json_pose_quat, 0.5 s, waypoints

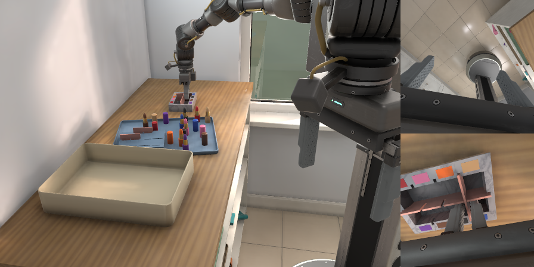R 251 -817 893, 0 0 -100, -53 -85 0, 13. L 563 393 1259, 0 0 -100, 0 -100 0, 110. Base. Camera 868 658 1519, -37 -81 -46, -90 43 -3
{"right": {"position": [0.251, -0.817, 0.893], "rotation": [0.002, 0.961, -0.276, 0.000], "gripper": 0.013}, "left": {"position": [0.563, 0.393, 1.259], "rotation": [0.000, -1.000, 0.000, 0.000], "gripper": 0.110}, "base": [0.000, 0.000, 0.000]}

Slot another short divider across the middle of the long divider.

{"right": {"position": [0.255, -0.814, 0.961], "rotation": [0.001, 0.961, -0.276, -0.001]}, "left": {"position": [0.563, 0.394, 1.259]}}
